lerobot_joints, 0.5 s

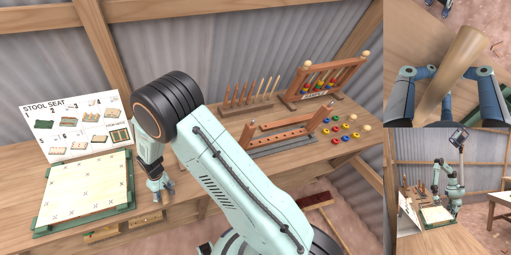R joints -33 49 111 3 22 -62, 324 249 775, -14 -1 -99, -5 100 0, 2, tips 0 -11 123, 7 3 121, -8 3 121. Torso joints 308. Base. Head -16 51. Camera 43 189 1555, 61 -18 -78, -28 -96 0
{"j1.pos": -33.2, "j2.pos": 49.2, "j3.pos": 111.4, "j4.pos": 2.8, "j5.pos": 22.3, "j6.pos": -62.2, "grip.pos": 1, "thumb_x.pos": 0.0, "thumb_y.pos": -10.6, "thumb_z.pos": 122.6, "index_x.pos": 7.2, "index_y.pos": 2.8, "index_z.pos": 120.8, "middle_x.pos": -7.6, "middle_y.pos": 2.7, "middle_z.pos": 121.5, "t1.pos": 308.0, "forward.pos": 0.0, "left.pos": 0.0, "turn_left.pos": 0.0, "pan.pos": -16.2, "tilt.pos": 50.8}

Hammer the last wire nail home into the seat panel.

{"j1.pos": -33.2, "j2.pos": 49.2, "j3.pos": 111.3, "j4.pos": 2.9, "j5.pos": 22.5, "j6.pos": -62.2, "grip.pos": 0, "thumb_x.pos": 0.0, "thumb_y.pos": 2.2, "thumb_z.pos": 122.2, "index_x.pos": -6.2, "index_y.pos": -3.9, "index_z.pos": 117.6, "middle_x.pos": 6.8, "middle_y.pos": -3.8, "middle_z.pos": 117.0, "t1.pos": 308.1, "forward.pos": 0.0, "left.pos": 0.0, "turn_left.pos": 0.0, "pan.pos": -16.2, "tilt.pos": 50.8}
